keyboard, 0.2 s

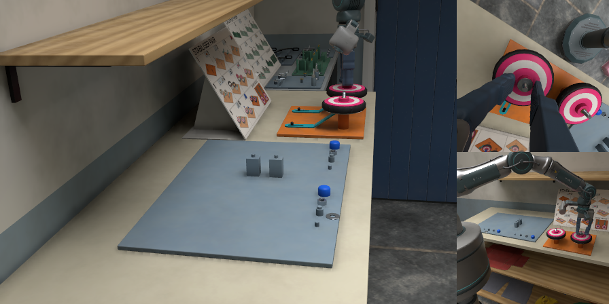R 347 422 1747, -1 99 -12, -3 -12 -99, 34. Base. Camera 536, -2 34 94, 100 5 0

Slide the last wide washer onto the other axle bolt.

> r3
